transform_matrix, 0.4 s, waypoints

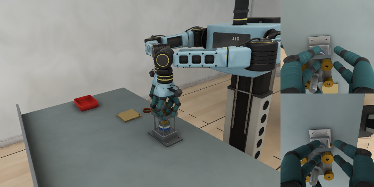R 492 -51 145, 0 0 -100, -100 6 0, 26, tips 19 -21 131, 19 21 131, -19 22 131, -19 -21 131. L 555 46 145, 1 0 -100, 100 -9 1, 25, tips 19 21 131, 19 -20 131, -19 -22 131, -19 22 131. Base. Camera 1025 622 530, -49 -79 -37, -83 55 -6
right matrix: -0.058 -0.998 -0.004 0.492 -0.998 0.058 0.004 -0.051 -0.003 0.004 -1.000 0.145; gripper: 0.026; thumb: 0.019 -0.021 0.131; index: 0.019 0.021 0.131; middle: -0.019 0.022 0.131; ring: -0.019 -0.021 0.131
left matrix: 0.087 0.996 0.007 0.555 0.996 -0.087 0.002 0.046 0.002 0.007 -1.000 0.145; gripper: 0.025; thumb: 0.019 0.021 0.131; index: 0.019 -0.020 0.131; middle: -0.019 -0.022 0.131; ring: -0.019 0.022 0.131
base: 0.000 0.000 0.000

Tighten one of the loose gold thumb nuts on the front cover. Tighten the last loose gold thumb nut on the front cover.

right matrix: -0.337 -0.942 -0.002 0.487 -0.942 0.337 0.004 -0.051 -0.003 0.003 -1.000 0.145; gripper: 0.018; thumb: 0.019 -0.017 0.131; index: 0.019 0.015 0.130; middle: -0.019 0.016 0.130; ring: -0.019 -0.014 0.130
left matrix: 0.382 0.924 -0.001 0.560 0.924 -0.382 0.002 0.044 0.001 -0.001 -1.000 0.144; gripper: 0.016; thumb: 0.019 0.016 0.130; index: 0.019 -0.014 0.129; middle: -0.019 -0.015 0.130; ring: -0.019 0.015 0.130
